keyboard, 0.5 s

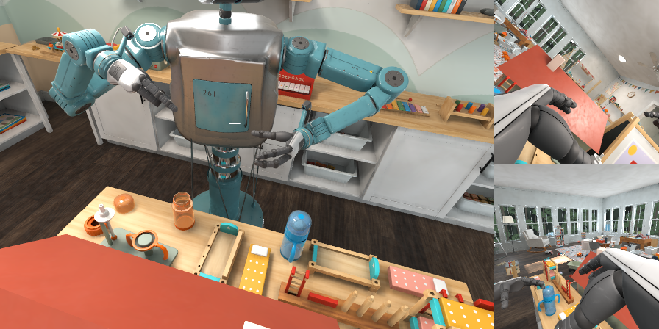R -163 287 571, 74 66 12, 36 -24 -90, 72, tips 15 -12 123, 15 105 124, 6 44 74. L 55 395 571, -100 -2 -8, -8 0 100, 96, tips 15 12 123, 21 -106 124, 4 -106 125. Base. Camera 1440, 4 63 78, 100 -7 0

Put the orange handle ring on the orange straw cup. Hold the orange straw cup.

R> a10 f28 s18 i3 e10 j4 x17 thumb 0 12 1 index 0 -11 1 L> a34 f44 s5 i2 q7 l6 x15 thumb 0 -10 1 index 0 10 1 middle 0 10 0
